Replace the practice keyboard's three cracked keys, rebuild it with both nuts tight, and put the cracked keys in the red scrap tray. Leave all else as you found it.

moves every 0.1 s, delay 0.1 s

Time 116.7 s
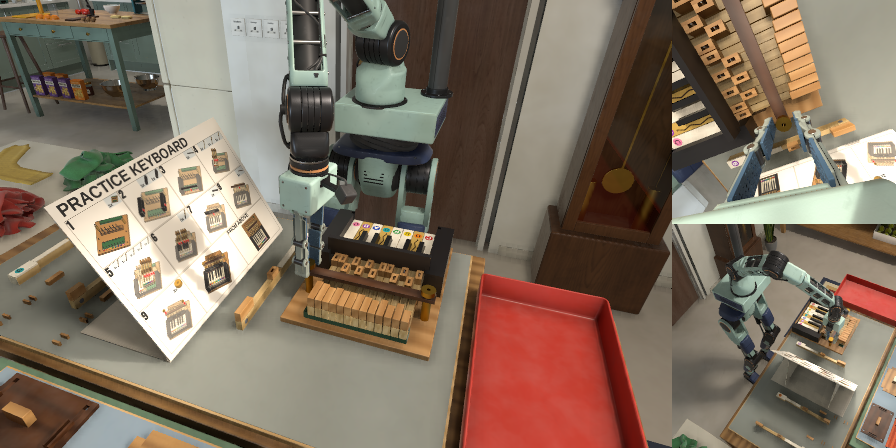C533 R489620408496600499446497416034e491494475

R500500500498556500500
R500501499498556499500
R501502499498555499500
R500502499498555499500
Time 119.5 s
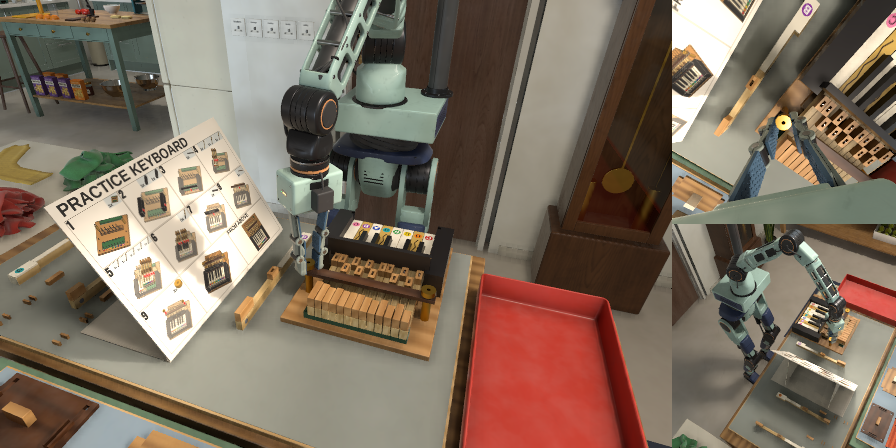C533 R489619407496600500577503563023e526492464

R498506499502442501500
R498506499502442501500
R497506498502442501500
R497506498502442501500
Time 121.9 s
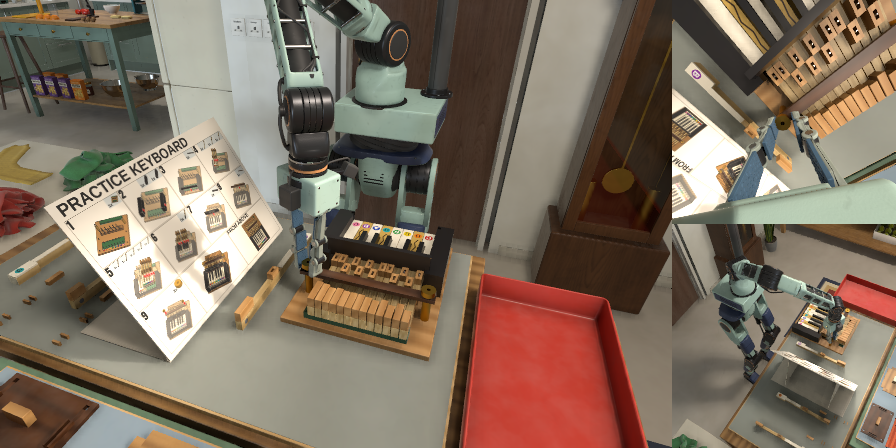C533 R489620407496600499573502432033e479501479

R499505501501502500500
R499505501500522500500
R499505501499544500500
R500505500498554500500
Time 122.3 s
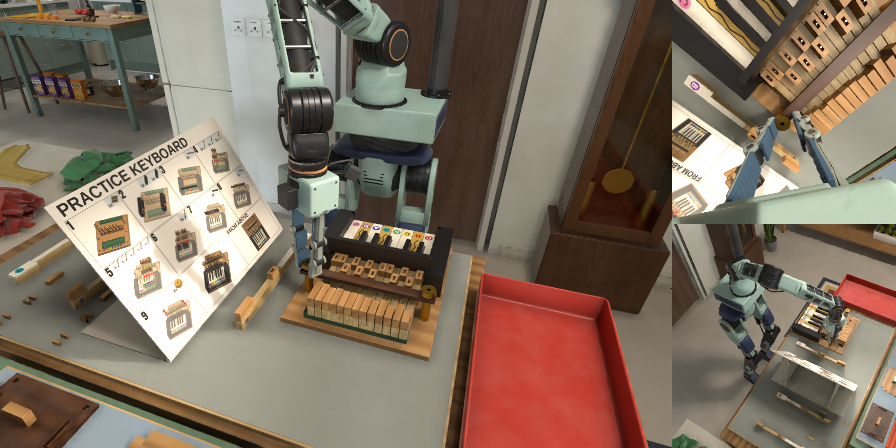C533 R489620407496600500555502416033e480501478

R500505500498555500500
R501505500498555499500
R501504499498556499500
R502502499498556499500
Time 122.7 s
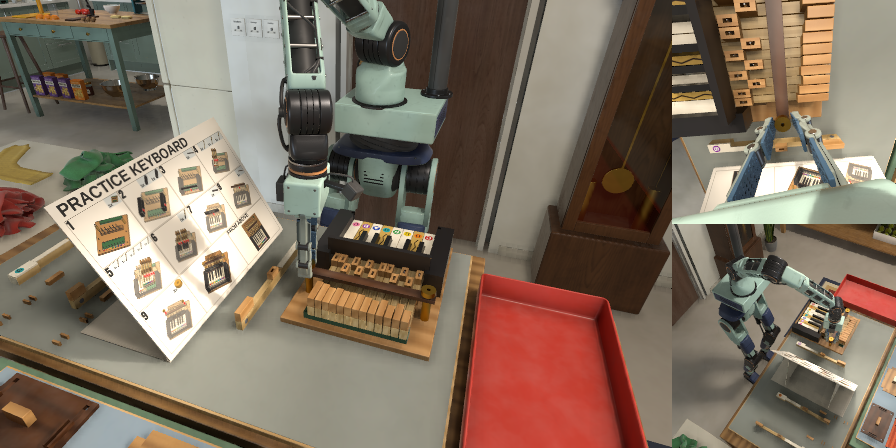C533 R489622407496600500465499406033e490496475

R500499499498556500500e515493495
R499499500498555500500
R500500499497556499500
R500500495497556500500
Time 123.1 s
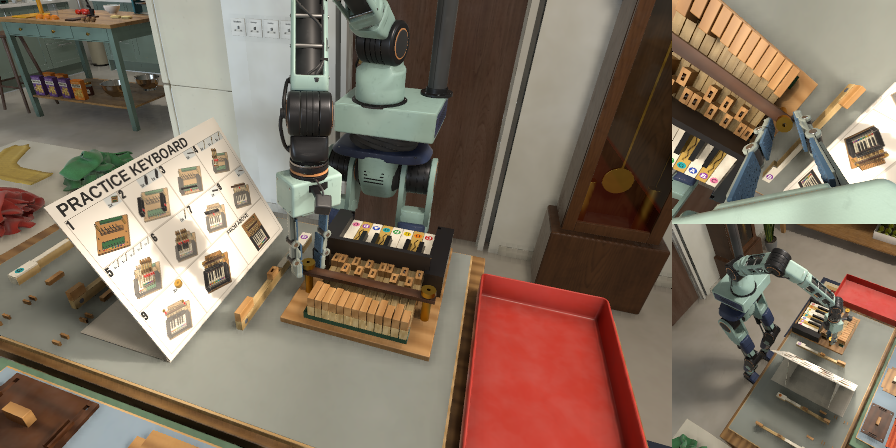C533 R489621408496600501411497454037e495494473

R500500493497556500500
R499499493496557501500
R498499497497556501500
R498499498497556500500
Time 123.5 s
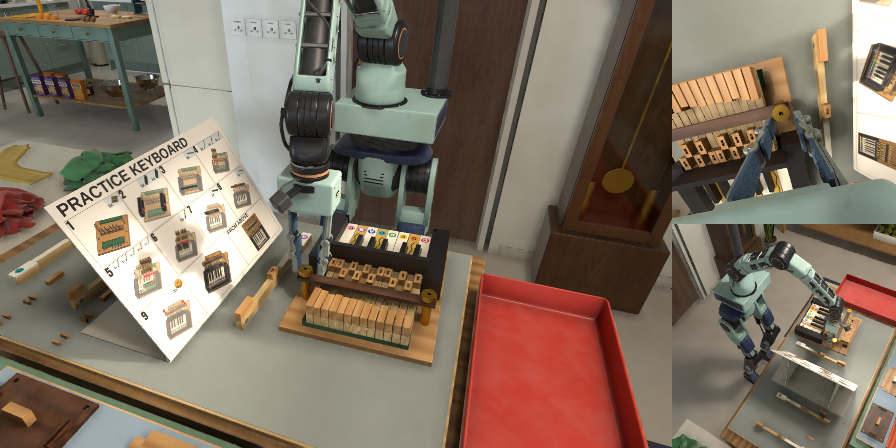C533 R489621408496600500407496536034e503492470

R497499497497557500500
R497499497497556500500
R497499497497556500500
R498500498497557500500
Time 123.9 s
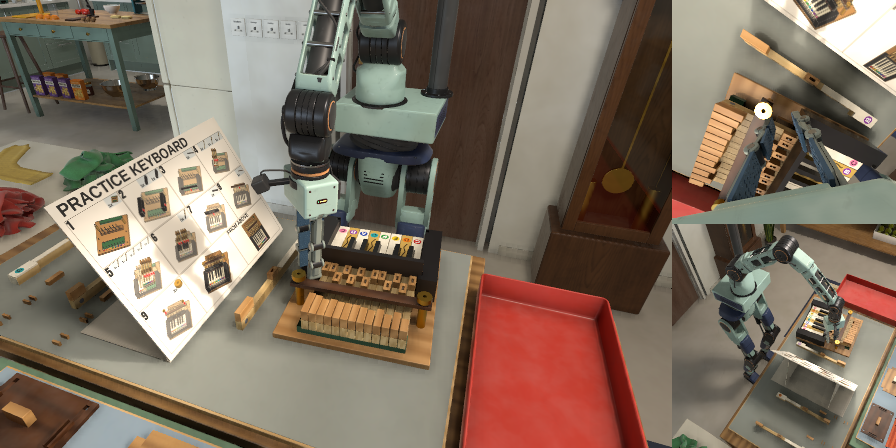C533 R489621407496600500465499594033e512491468

R497502499498557500500
R494502500498556500500e515504494
R496502500498557499500e515504494
R497501500498557500500e517505494
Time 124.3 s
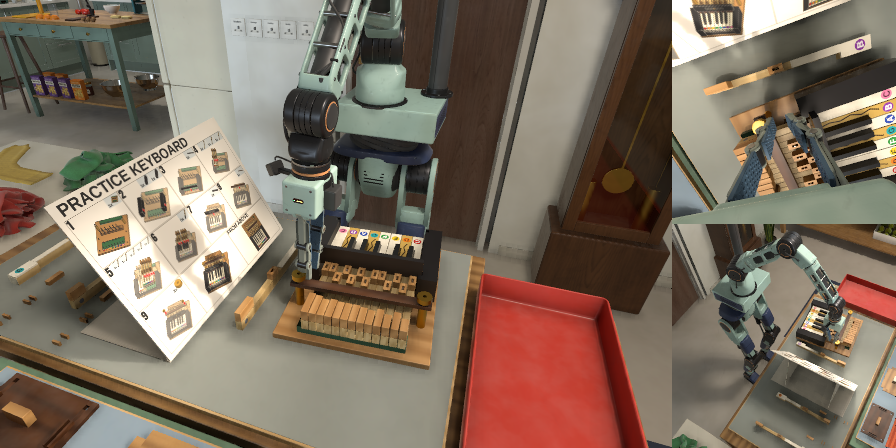C533 R489621407496600499547502588031e520491466

R499501500498556500500
R500501500498556500500
R499500500498552500500
R500500500499532500500
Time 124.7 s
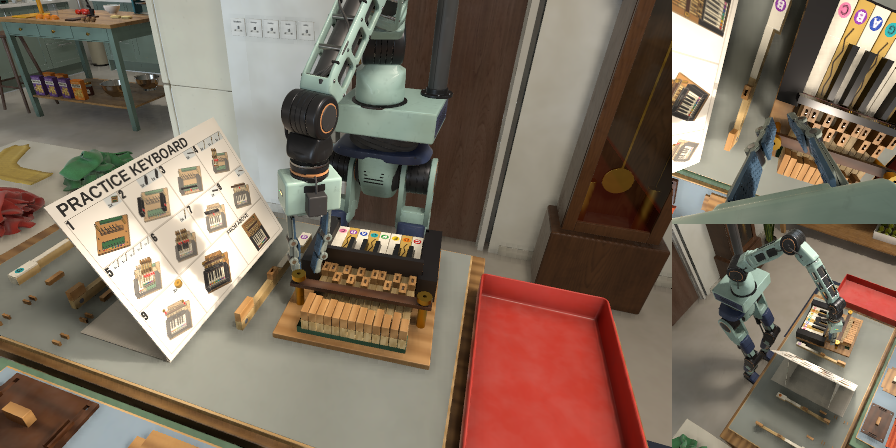C533 R489621407495600500599505514033e530494463

R501500501500511500500
hold
hold
R492501484500499500477
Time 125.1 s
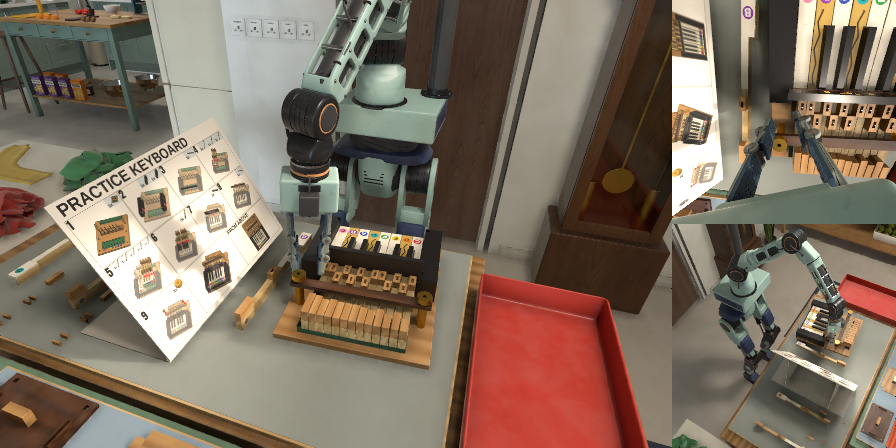C533 R489621407495600500600505504034e531495462

R486501471500496500500
R489501476501476500500
R497501487501455500500
R501500496501445500500
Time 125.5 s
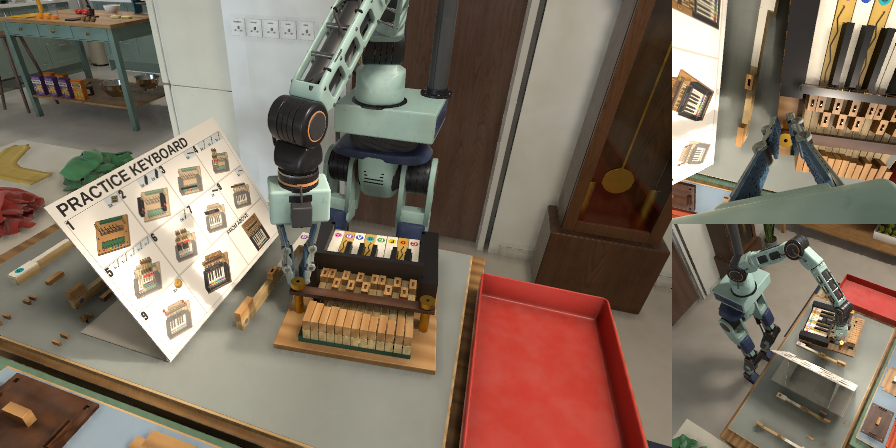C533 R484621399495600501593504537011e525500459

R502500497501443500500
R504500497501442500500
R506500498502442499500
R505501499502442499500
